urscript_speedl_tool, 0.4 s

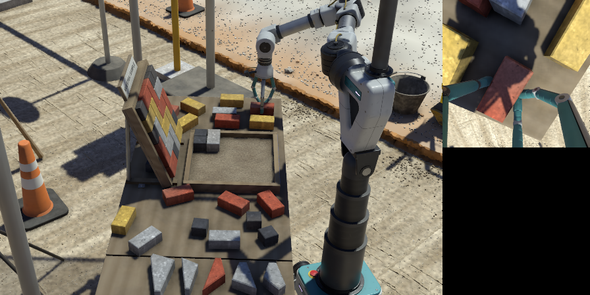R 182 1410 2319, 0 100 0, 11 0 99, 32, tips 0 -52 200, 5 6 198, -5 6 198. Base. Camera 2288, 0 58 82, 100 0 0

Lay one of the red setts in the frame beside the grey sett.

speedl(in_tool([0.000, 0.000, 0.000, 0.00, 0.00, 0.00]), a=5)
rq_move(211)
set_thumb([0.000, 0.000, -0.003])
set_index([-0.005, -0.032, -0.012])
set_middle([0.007, -0.030, -0.012])
set_base([0.000, 0.000, 0.000])
